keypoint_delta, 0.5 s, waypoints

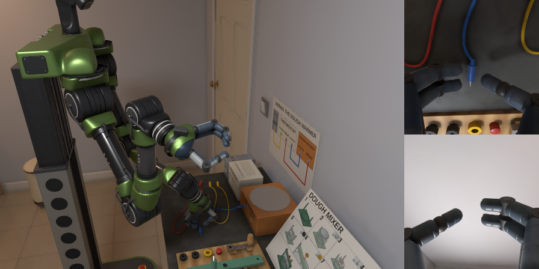R 60 366 653, 99 13 -11, 15 -43 89, 23, tips 0 -20 129, 12 19 131, -12 19 131. L -22 921 996, 0 100 0, 100 0 7, 23, tips 0 20 130, 12 -19 131, -12 -19 131. Base. Camera 1808, -1 45 89, 100 1 0

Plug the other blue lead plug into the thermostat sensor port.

R500500500500502497501498505t500499500i500500500m500500500 L501532501505500499496500499t500500500i500500500m500500500 B500500500
